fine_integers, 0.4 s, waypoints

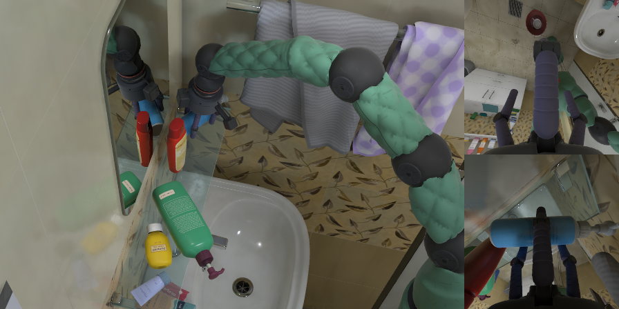R 222 -807 64, 4 -16 -99, -73 -68 8, 62. L 488 -89 278, 0 0 -100, 0 -100 0, 102. Camera 747 9 1217, -38 -47 -80, -83 55 7
22228,-80735,6368,27541,-11975,1510,6178,48776,-8919,27806,-31392,-5,33,10200

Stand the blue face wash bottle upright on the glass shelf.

22192,-80601,6493,27530,-11967,1532,5234,48767,-8891,27811,-31406,-5,15,10200
